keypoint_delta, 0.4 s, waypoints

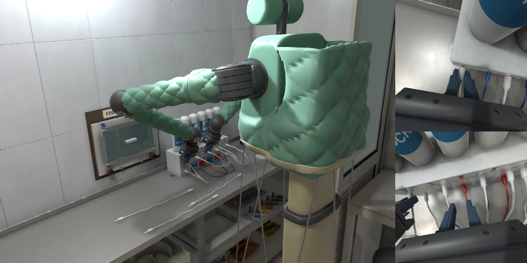R 30 734 1852, -29 91 29, 72 0 70, 24. L -105 777 1782, -28 91 29, 72 0 69, 12. Base. Camera 880, -1 31 95, 100 4 0

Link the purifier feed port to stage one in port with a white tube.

R499502502499499499499499499 L489500509485495499503496517 B500500500
